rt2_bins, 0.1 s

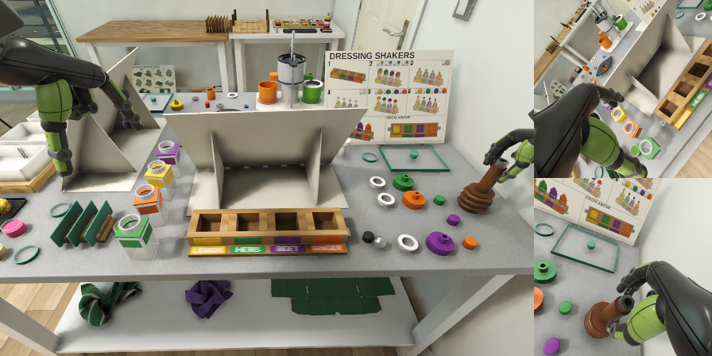R 582 -539 946, 4 16 -99, 97 -24 0, 45, tips 15 17 125, 24 77 125, 6 77 125, -10 40 67, -21 39 60. L 402 220 1141, 0 0 -100, -94 34 0, 96, tips 15 10 124, 24 -104 125, 6 -104 125, -10 -40 66, -22 -39 59. Base. Head 0 41. Camera 106 -1 1336, 75 0 -66, 0 -100 0

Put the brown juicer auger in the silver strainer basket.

0 128 128 128 128 128 128 136 128 128 128 128 128 128 128 128 128 128 128 128 128 128 128 128 128 128 128 128 128 0 128 128 128 128 128 128 128 128 128 128 128 128 128 128 128 128 128 128 128 128
